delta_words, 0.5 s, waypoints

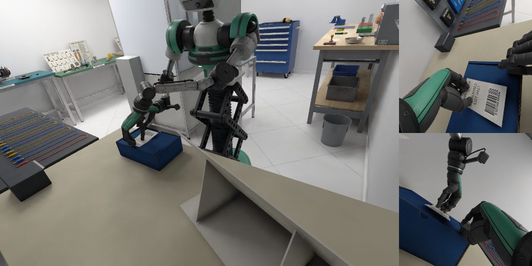R -329 440 854, -41 58 -70, -29 -82 -50, 1, tips 15 38 122, 15 65 125, 7 43 74, -10 40 66, -22 39 59. L -309 438 734, 9 100 2, 98 -9 20, 21, tips 15 -31 124, 21 -69 127, 4 -65 127, -12 -63 121, -27 -65 109. Base. Camera 1333, -6 51 86, 99 11 0

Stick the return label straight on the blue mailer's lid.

R left 3 down 12 near 3 tipaway 0 open 20t500480503i500500500m500500500r500500499l501500500 L right 8 down 8 away 14 tipright 1 close 1t500500500i501500500m500502499l500500500 B500500500
